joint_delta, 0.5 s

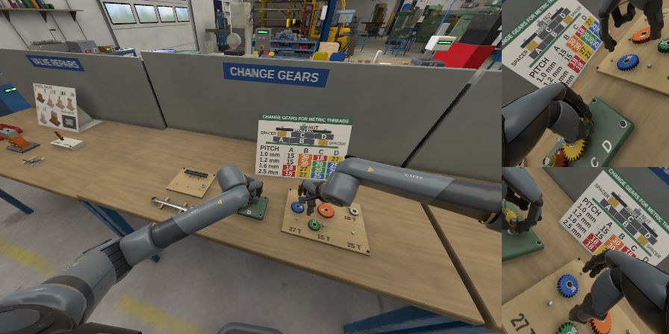R joints 65 72 -76 111 -128 52 -120, 541 -152 73, 1 0 -100, 99 15 1, 72, tips 17 2 124, 28 91 125, 6 91 125, -13 40 66. L joints 28 35 -46 112 26 -71 33, 549 49 48, -1 1 -100, -89 47 1, 10, tips 17 -33 123, 24 -57 124, 6 -62 125, -14 -43 57. Torso joints 689. Base. Head 7 42. Camera 133 10 601, 74 9 -67, 12 -99 0

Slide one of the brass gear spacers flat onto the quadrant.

R500500500500500500500501t500500500i500500500m500500500r500500500 L493497494489491514499490t500493498i500501500m500505498r500501501 B500500500 E501500
